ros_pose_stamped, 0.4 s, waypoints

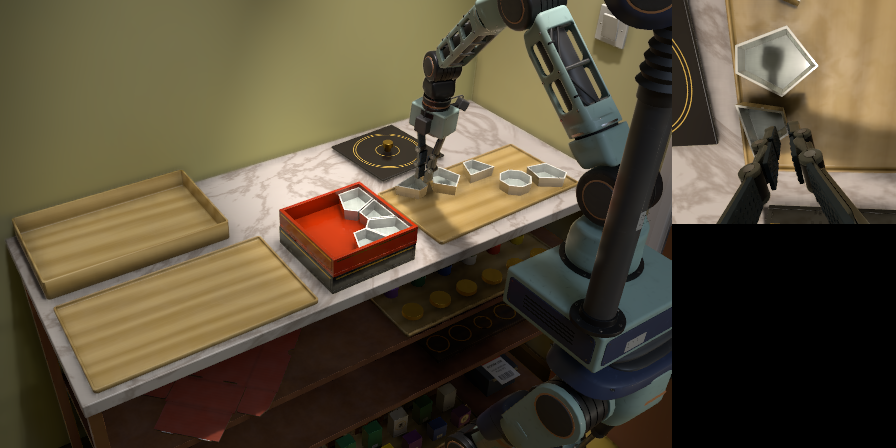R 565 -22 899, 8 2 -100, -96 -25 -8, 13. Base. Camera -617 995 1830, 69 -44 -58, -54 -84 1
pose: {position: {x: 0.5650, y: -0.0225, z: 0.8993}, orientation: {x: -0.791, y: 0.610, z: -0.023, w: 0.031}}
gripper: {position: 0.0130}
base: {forward: 0.0000, left: 0.0000, turn_left: 0.000}

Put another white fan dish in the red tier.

pose: {position: {x: 0.5666, y: -0.0264, z: 0.8539}, orientation: {x: -0.791, y: 0.610, z: -0.027, w: 0.035}}
base: {forward: 0.0000, left: 0.0001, turn_left: 0.000}
